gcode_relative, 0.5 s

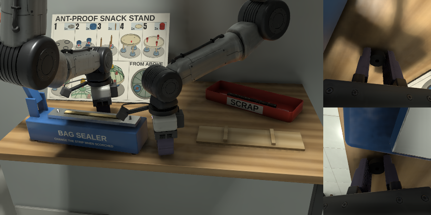R 11 54 19, 0 0 -100, 90 -43 0, 25. L 267 114 20, 0 0 -100, 94 -34 0, 25. Base. Camera -597 407 488, 77 -44 -45, -52 -85 -5

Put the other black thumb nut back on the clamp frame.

T1 G91 G1 X0.0 Y0.5 Z67.1 A0.1 B-0.1 C6.9 S15.0
T2 G91 G1 X0.2 Y0.0 Z68.9 A0.0 B0.0 C0.0 S15.0
